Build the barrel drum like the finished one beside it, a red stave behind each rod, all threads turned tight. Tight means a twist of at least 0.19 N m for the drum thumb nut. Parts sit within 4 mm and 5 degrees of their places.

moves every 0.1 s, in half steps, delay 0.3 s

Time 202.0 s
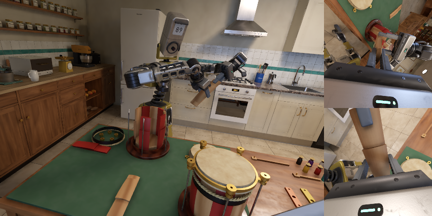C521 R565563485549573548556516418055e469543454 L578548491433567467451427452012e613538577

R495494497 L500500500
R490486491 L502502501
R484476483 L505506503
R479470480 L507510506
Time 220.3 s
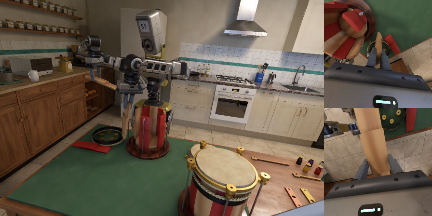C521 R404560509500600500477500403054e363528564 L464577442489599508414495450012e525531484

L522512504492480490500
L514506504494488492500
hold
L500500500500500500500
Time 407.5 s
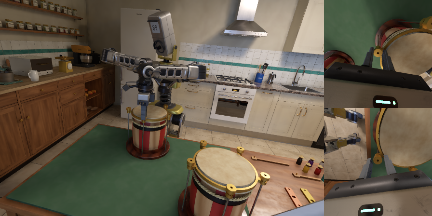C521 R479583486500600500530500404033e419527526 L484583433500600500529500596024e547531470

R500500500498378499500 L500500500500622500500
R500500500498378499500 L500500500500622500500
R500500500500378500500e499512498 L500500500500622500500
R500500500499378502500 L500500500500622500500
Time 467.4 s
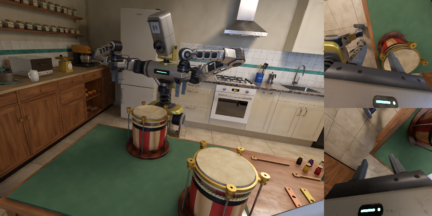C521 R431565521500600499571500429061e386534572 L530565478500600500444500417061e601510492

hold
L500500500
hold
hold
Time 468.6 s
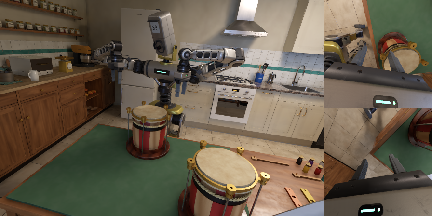C521 R431565521500600500571500429061e386534572 L530566478500600500444500417061e601510492

done
